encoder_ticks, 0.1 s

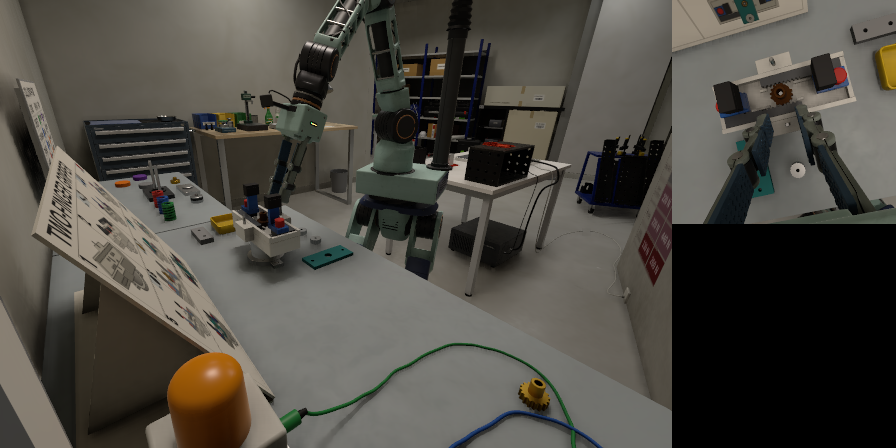R joints 37 14 33 116 -28 33 -140, 530 -95 150, 35 -16 -92, -41 -91 0, 30. Torso joints 330. Base. Camera 1062 319 349, -82 -42 -38, -46 89 1
2466,2210,2428,3372,1728,2420,452,30,330,0,0,2048

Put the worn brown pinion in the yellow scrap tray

2459,2240,2417,3335,1708,2427,455,30,330,0,0,2048
